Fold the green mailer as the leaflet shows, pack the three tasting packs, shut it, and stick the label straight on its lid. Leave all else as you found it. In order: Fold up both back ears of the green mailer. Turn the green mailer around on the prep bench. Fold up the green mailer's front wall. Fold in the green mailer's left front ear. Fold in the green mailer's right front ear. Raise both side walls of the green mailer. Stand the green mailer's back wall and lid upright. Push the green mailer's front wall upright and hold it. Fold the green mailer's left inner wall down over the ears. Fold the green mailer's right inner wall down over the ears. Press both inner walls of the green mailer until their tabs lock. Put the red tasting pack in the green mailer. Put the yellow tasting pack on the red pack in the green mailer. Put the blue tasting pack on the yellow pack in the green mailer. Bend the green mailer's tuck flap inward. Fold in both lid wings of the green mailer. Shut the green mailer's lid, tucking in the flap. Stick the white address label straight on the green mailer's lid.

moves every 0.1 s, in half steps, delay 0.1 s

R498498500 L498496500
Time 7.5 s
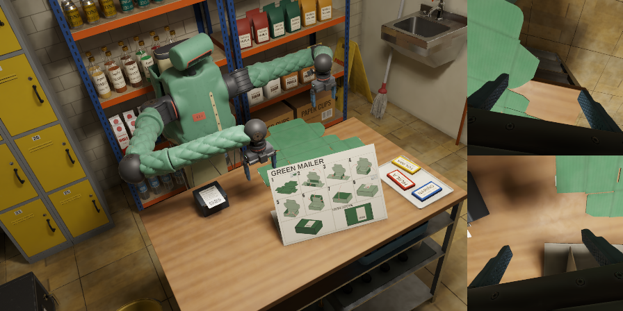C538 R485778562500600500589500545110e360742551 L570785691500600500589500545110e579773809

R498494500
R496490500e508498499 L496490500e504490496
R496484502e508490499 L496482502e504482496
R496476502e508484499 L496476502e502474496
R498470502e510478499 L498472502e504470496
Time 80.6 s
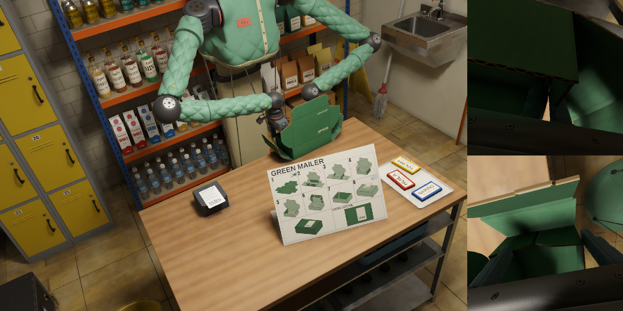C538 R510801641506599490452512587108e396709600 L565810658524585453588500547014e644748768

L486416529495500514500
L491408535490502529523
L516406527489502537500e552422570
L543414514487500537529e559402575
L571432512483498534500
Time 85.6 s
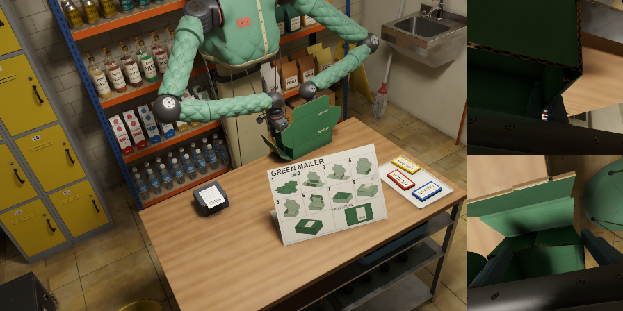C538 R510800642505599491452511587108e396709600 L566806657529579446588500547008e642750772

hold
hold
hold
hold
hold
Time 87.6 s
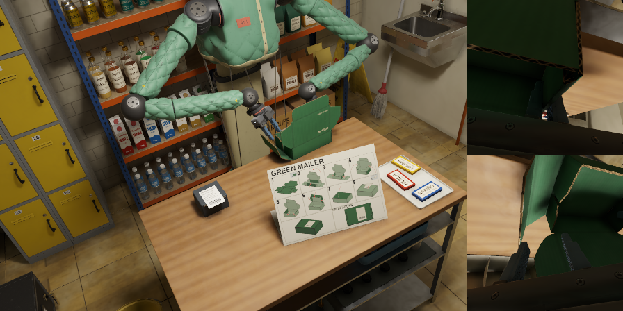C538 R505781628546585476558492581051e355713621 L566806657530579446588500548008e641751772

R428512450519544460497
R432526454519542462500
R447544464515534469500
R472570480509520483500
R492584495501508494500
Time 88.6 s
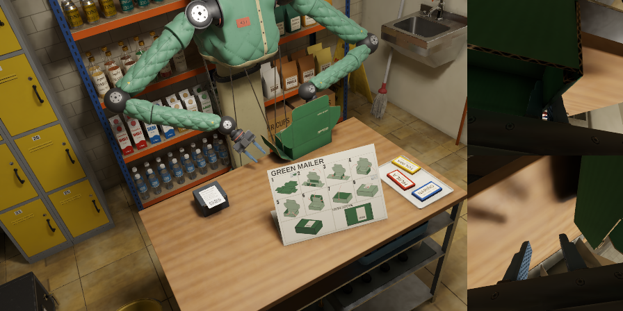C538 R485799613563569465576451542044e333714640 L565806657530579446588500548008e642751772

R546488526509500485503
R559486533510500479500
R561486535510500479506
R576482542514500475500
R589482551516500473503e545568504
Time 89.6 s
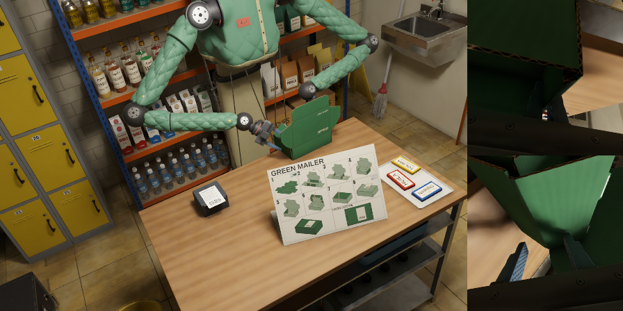C538 R515795629580553474559426532057e348737642 L565806657530579446588500547008e641751772

R515506509490500521500
R506508505488498521500
R506508505488498523500
R504512506486500527500e546506470
R504512504482500530497e552510470
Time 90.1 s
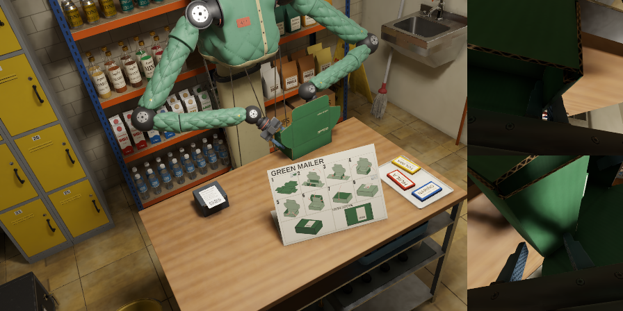C538 R519797631570564468571442539057e358741636 L565806657530579446588500547008e641751772

R502512502484500525500e546512478
R500512502488500523500
R500510502490502521500
R498512502490502521488
R496516500486500525500
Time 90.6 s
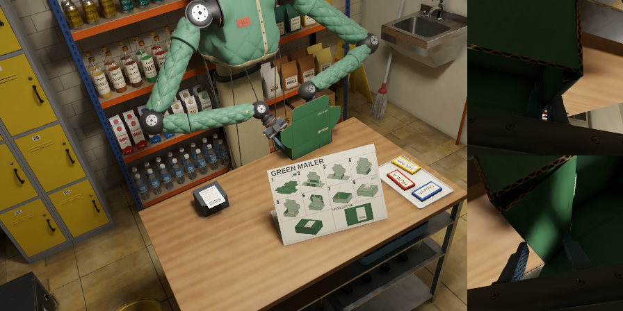C538 R520800631554574459582464545054e368743632 L566806657530579446588500547008e641751772

R494522499484500529490
R490520497484500529488e547510482
R490518495486500525490e541506483
R490512495490500521494
R488508495492500519490
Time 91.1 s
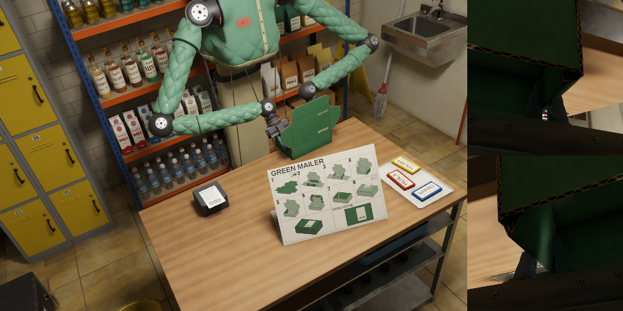C538 R518805631537578450587489548025e377746628 L566806657530579446588500548008e641751772

R490504495495500512477
hold
hold
hold
hold
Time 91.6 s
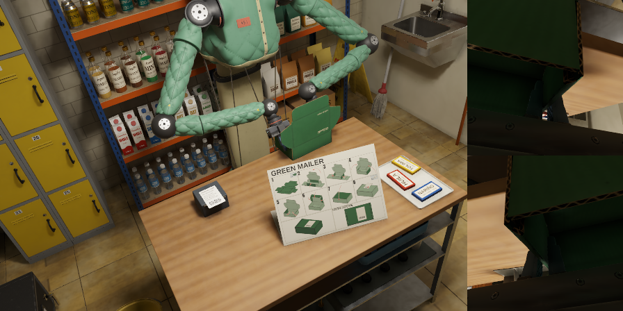C538 R517806630530579446588500548009e380747627 L565806657530579446588500548008e641751772

hold
hold
hold
hold
hold
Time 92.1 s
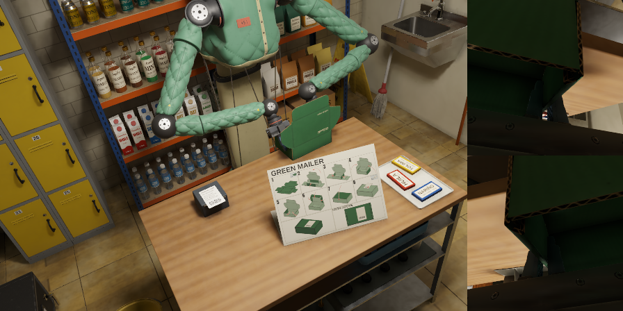C538 R517806630529579446588500548008e380747627 L566806657530579446588500548008e641751772

hold
hold
hold
hold
hold
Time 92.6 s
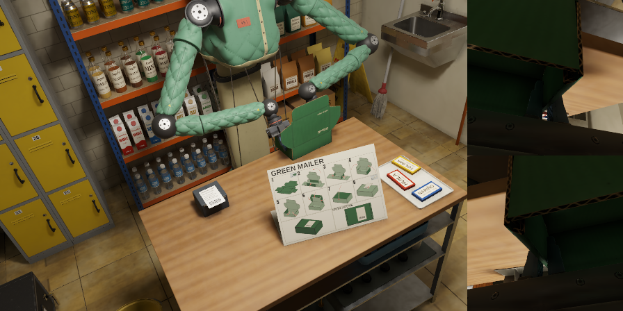C538 R517806630529579446588500548008e380747627 L566806657530579446588500548008e641751772

B502500499
B508500495
B516501489
B525501484
B530501480
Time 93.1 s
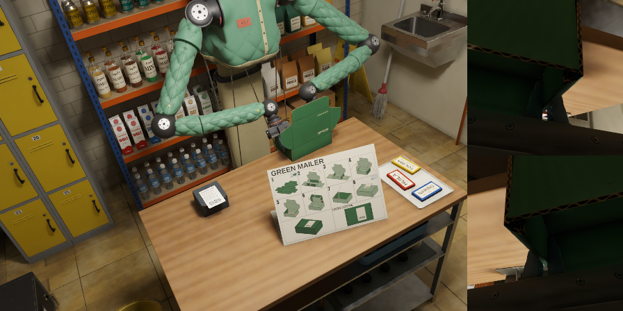C538 R516806627528579446589501546008e380747626 L565806653529578445589500546008e643751766

B531501479
B528501481
B522500486
B513500492
hold
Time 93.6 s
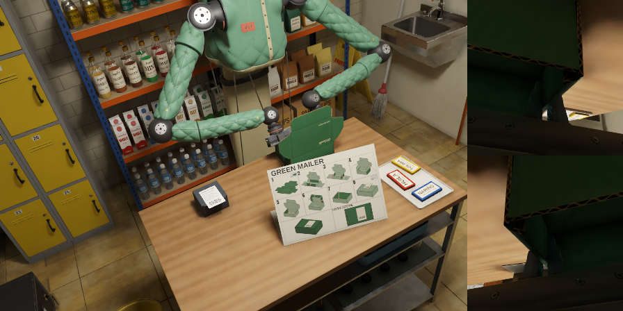C538 R514806610524579444591500541008e377747619 L565806634525579443591500540008e649751742

hold
hold
hold
hold
hold
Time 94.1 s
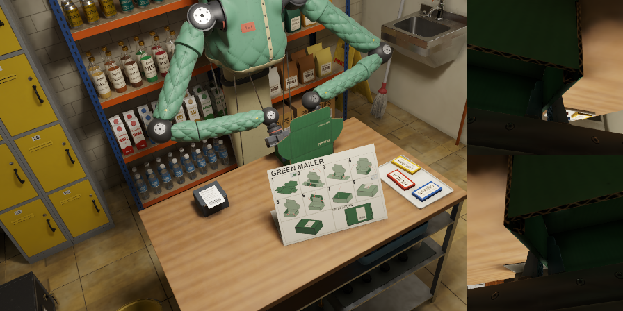C538 R513806610524579444592501540008e377747619 L564806633525579443592500540008e650751741

hold
R500498498500500500505 L502496498500500500505
R510496475500502500500 L512496473500502500500
R522496450 L523496444
R529496435500504500500e530492475 L530496429500504500500e505488461
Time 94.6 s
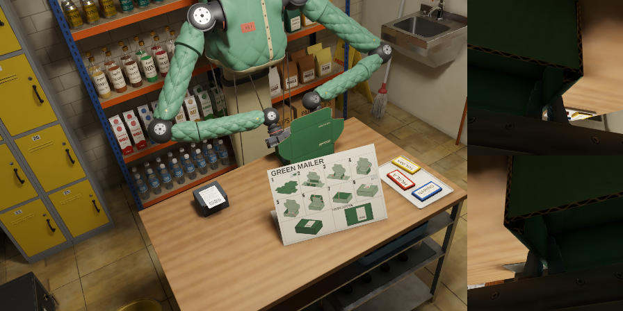C538 R514806608524579444592500540008e378747618 L565806631525579443592500540008e650751740

R529496435e532490475 L532496427e504486457
R527496436500504500500e532492477 L530496429498504500500e503488460
R523496444500504500510e529494482 L527496438500502500510e499490464
R513500465500502500505 L515500459498502500505
R503506488 L504506482
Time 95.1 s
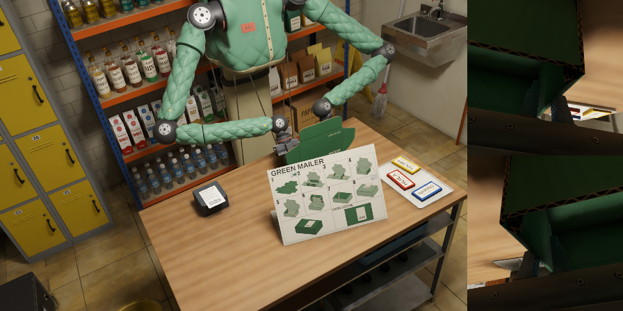C538 R521806591522579443593500537019e385745613 L573806612523579443593500537019e651747731

R498516502 L498516500
R496522504 L498522504
R496518502 L500520504
L500508502
hold
